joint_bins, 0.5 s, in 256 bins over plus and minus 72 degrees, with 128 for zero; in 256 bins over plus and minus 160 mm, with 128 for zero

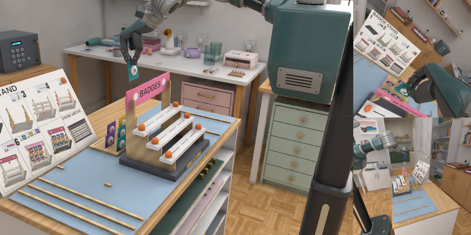R joints 107 17 -99 104 66 -82 89, 539 75 355, 2 -3 -100, 100 0 2, 0, tips 15 40 123, 24 52 125, 6 52 125, -10 42 56, -22 42 51. Torso joints 808. Base. Camera -57 938 624, 41 -82 -40, -89 -46 4

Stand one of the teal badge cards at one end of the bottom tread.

126 124 121 157 116 115 158 0 128 128 128 128 128 128 128 128 128 128 128 128 128 128 128 128 128 128 128
